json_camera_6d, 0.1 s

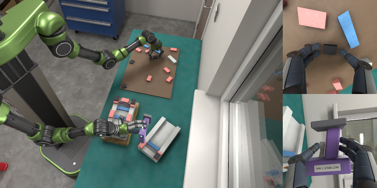R 13 181 1175, 99 -13 9, 1 -54 -84, 47, tips 0 -34 146, 12 32 147, -12 28 146. L 113 -304 1709, -1 54 84, 97 -20 14, 50, tips 0 34 145, 12 -33 147, -12 -33 147. Base. Camera 1302, 1 -54 -84
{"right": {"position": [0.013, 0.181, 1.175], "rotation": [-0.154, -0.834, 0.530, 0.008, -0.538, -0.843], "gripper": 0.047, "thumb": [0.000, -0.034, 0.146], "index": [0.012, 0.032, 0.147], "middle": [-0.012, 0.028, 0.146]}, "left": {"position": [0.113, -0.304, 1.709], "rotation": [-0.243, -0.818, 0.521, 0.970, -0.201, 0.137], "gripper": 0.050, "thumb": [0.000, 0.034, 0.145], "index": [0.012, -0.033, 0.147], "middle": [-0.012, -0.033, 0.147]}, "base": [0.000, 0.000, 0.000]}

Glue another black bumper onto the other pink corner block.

{"right": {"position": [0.013, 0.181, 1.174], "rotation": [-0.154, -0.833, 0.531, 0.008, -0.538, -0.843], "gripper": 0.031, "thumb": [0.000, -0.028, 0.145], "index": [0.012, 0.028, 0.147], "middle": [-0.012, 0.025, 0.146]}, "left": {"position": [0.112, -0.302, 1.711], "rotation": [-0.243, -0.819, 0.520, 0.970, -0.202, 0.135], "gripper": 0.050, "thumb": [0.000, 0.034, 0.145], "index": [0.012, -0.034, 0.147], "middle": [-0.012, -0.033, 0.147]}, "base": [0.000, 0.000, 0.000]}
